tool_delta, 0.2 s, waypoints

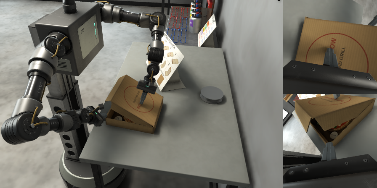R -208 896 933, 40 62 68, 69 28 -67, 0. L -1 888 1043, -32 88 -35, -94 -24 25, 0. Base. Camera 1022, 0 62 78, 100 0 0

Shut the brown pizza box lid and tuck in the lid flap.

R484474504507497463500 L500500502500500500500 B500500500
